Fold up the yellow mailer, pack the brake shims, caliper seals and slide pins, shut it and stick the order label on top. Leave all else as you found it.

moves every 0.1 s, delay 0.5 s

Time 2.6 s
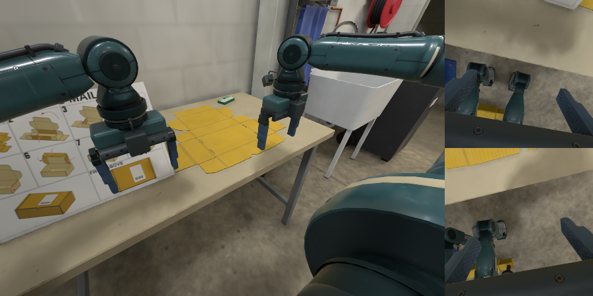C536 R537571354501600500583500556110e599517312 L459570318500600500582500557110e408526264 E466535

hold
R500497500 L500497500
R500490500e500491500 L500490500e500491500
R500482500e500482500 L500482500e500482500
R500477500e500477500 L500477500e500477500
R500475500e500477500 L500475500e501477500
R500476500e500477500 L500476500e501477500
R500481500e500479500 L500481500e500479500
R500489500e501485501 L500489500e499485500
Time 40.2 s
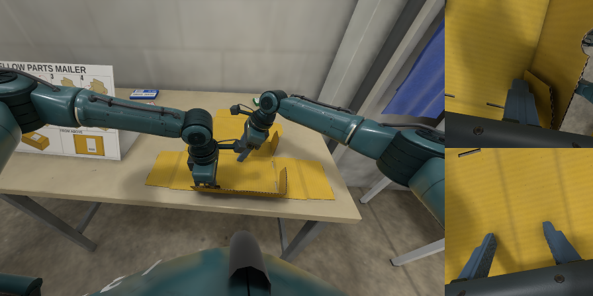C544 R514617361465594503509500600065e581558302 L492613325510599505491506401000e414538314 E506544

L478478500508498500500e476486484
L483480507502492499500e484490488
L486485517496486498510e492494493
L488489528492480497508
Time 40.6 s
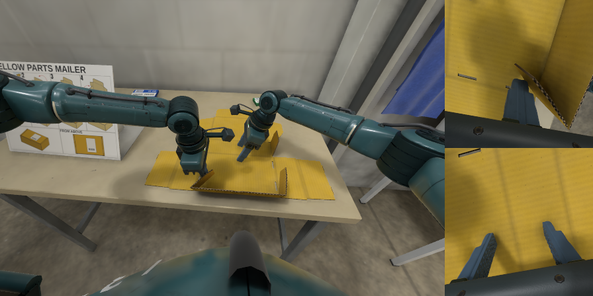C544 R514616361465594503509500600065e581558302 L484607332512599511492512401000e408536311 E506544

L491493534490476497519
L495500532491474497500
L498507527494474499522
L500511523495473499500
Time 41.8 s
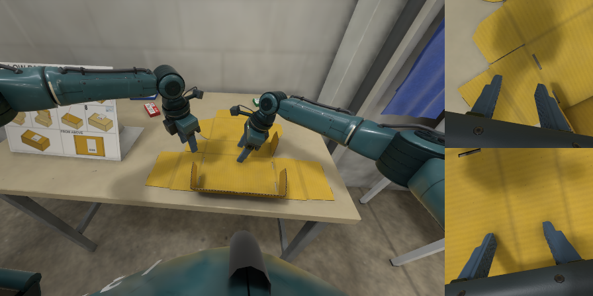C544 R514617361465594503509500600065e581559302 L472603356507599508570501429050e406534310 E506544

L503513521495475499500
L502509513497484500500
L501504505
hold
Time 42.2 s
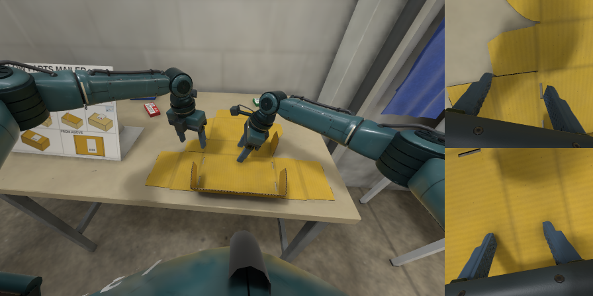C544 R514617361465594503509500600065e581558302 L473608365506600503593496463076e415537314 E506544

hold
hold
hold
L499502502
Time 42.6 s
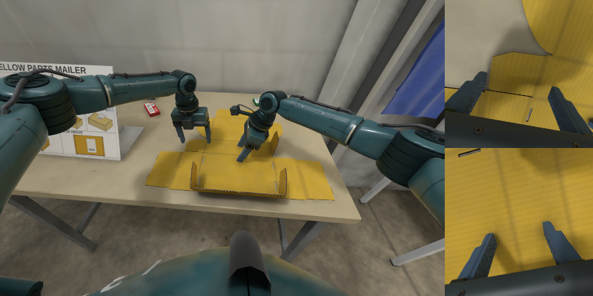C544 R514617361465594503509500600065e581558302 L474612371506600499599494491085e423541317 E506544

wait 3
L498508501
L497515500
L497518500
L497516501
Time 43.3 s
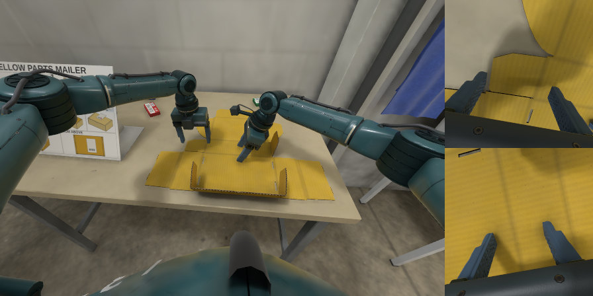C544 R514617361465594503509500600065e581558302 L474613372506600499599494491085e423541317 E506544

L498510501
L499508501
hold
hold
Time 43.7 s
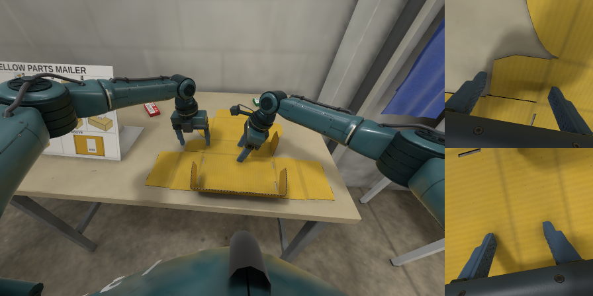C544 R514617361465594503509500600065e581558302 L473616371506600499599494490085e423543317 E506544

L502506501
L505504500
L508504500
L510503500
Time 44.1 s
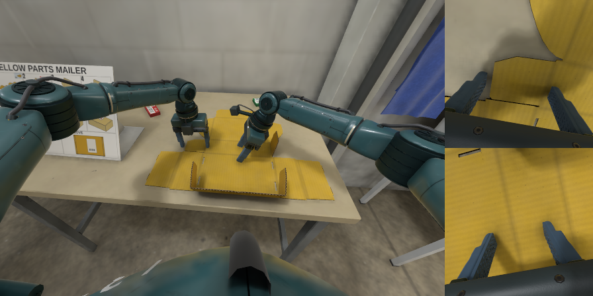C544 R514617361465594503509500600065e581558302 L473618371505600500599495491085e423544317 E506544

L510501500
L507498500
L505494500
L506491500
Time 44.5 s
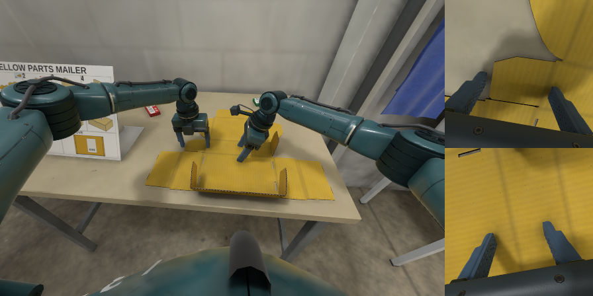C544 R514617361465594503509500600065e581558302 L473618371504600499599496491086e423544317 E506544

L507490500500500498500
L508490500500500497500e500493501
L509489499499500496500e499492499
L510488499499501495500
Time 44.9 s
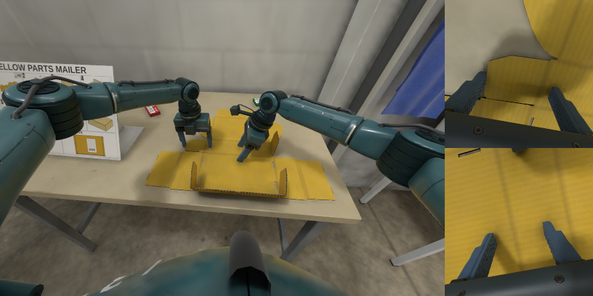C544 R514617361465594503509500600065e581558302 L475617371504600499599495491086e425544317 E506544

L512487499499501493500
L513487499499500491500
L514487499499500490500
L513489499498501489500
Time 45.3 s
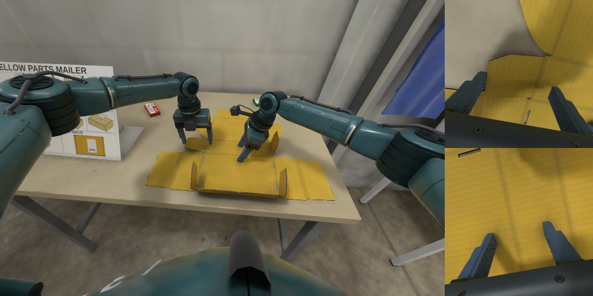C544 R514617361465594503509500600065e581559302 L476613371506600500599494491086e424542317 E506544

L505490499498501487500
L494493501498500486491
L485501502499500488500
L482509503500500492483
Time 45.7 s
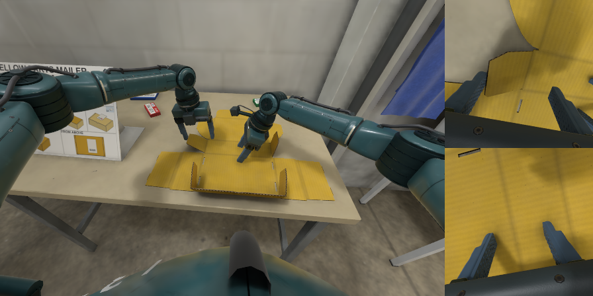C544 R514617361465594503509500600065e581559302 L478607371514599499599486491086e422540316 E506544

L484518503499500498500
L486522503500500504492
L489526502500500509500e505502501
L493525502501500511500e511499505
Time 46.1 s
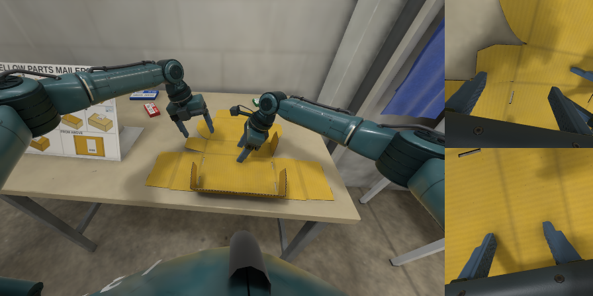C544 R514617361465594503509500600065e581559302 L478602371530595497595469491081e416541314 E506544

L496517502501500508500
L498507502
hold
hold
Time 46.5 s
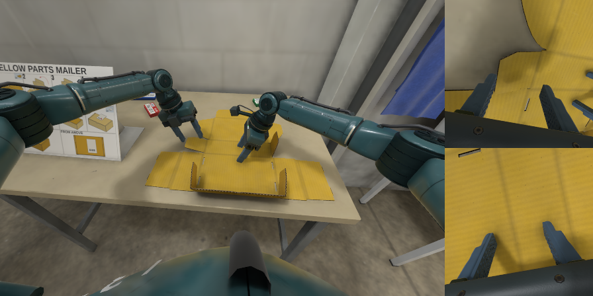C544 R514618361465594503509500600065e581559302 L471610371530595497595469491060e411546312 E506544

hold
hold
L501502501
hold
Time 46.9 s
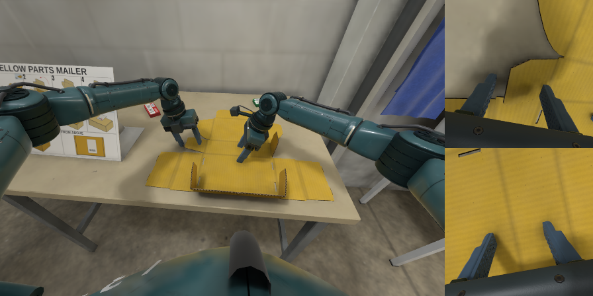C544 R514618361465594503509500600065e581559302 L469616371522598498597478491060e414546314 E506544

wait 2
L507502500499500500490
L513501500499500498479
L511493500499500491500
L509484500499500483489
L513481499498501480500
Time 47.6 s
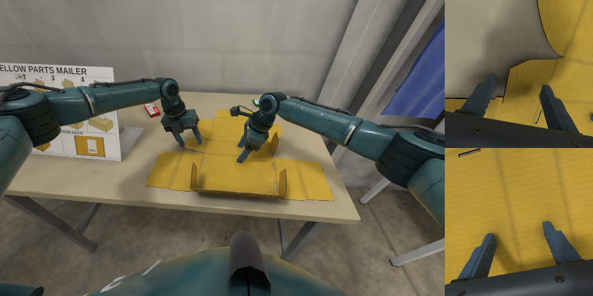C544 R514618361465594503509500600065e581559302 L470616371522598498597478491060e414546314 E506544

L513482500498500481496
L519484499498500486500
L528488498499500493500
L534495498500500498500e516497508
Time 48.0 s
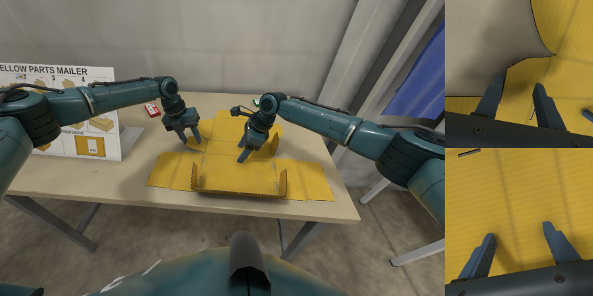C544 R515618361466594503509500600065e581559302 L472613371530595497595470492038e414546314 E506544

L535505498500500501500e521498509
L531515499500500500500e520506507
L525522499499500498500e517511505
L517523500499500497500
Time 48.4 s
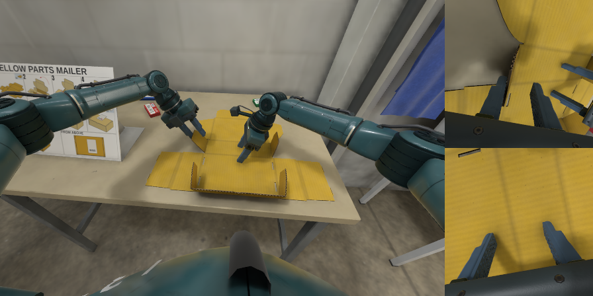C544 R514618361465594503509500600065e581559302 L480606370551586495586449492033e410549311 E506544

R500510498 L510521500500500497500
R501493492 L504513501
R503475482500500498497 L500503501500500501500
R506462473502501497500 L495491501501500508500
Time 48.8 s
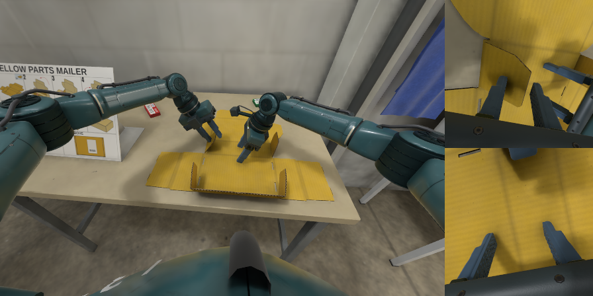C544 R514618361465594503509500600065e581559302 L493608369551586495585449492033e417550315 E506544

R507464465502501496500e527477492 L489480501501500515500
R508469461502501495500 L485480501502500519500
R508472458503501494500 L483489502502500520495
R506478454502500494500 L482497506501500519500
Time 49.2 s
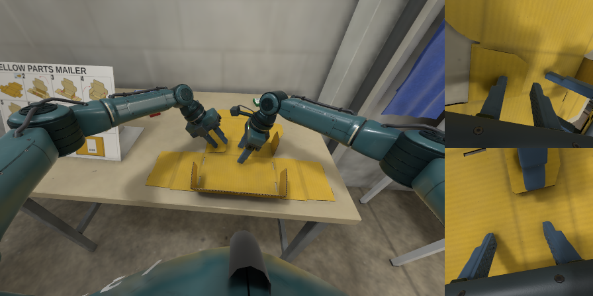C544 R515615358466594503509500600064e582558301 L498614368554584495584446492033e421554314 E506544

R504484450502500494500 L482503511500500519488
R502492449502501494500 L482509516499500519500
R501499449501501495500e507490495 L484512519499500518500
R500506459500500496500e504495497 L490509513500500511500e523503502
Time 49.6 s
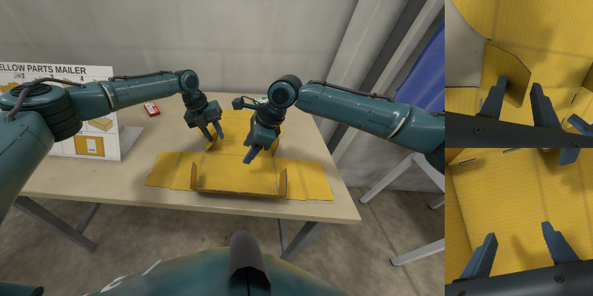C544 R518600343472596507511495599062e594549297 L492607369534594497594466491033e423545316 E506544

R500511472500500497496 Le509499501
R499520486 L499501501500500501500
R500527496500500499491
R501525504499500500500
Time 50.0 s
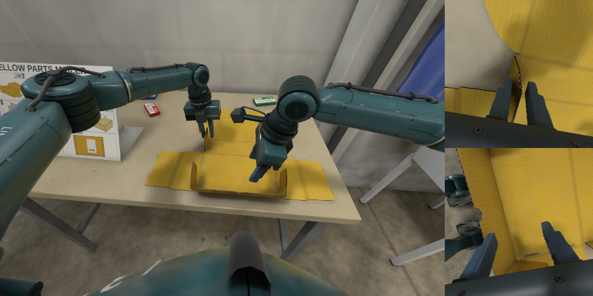C544 R519594322480597512511490599062e601544293 L485609374507600496599493491020e433541318 E506544

R501519508498500500487 L500500500
R501513508497500500500
R500508507496499501483
R500505507496499501500
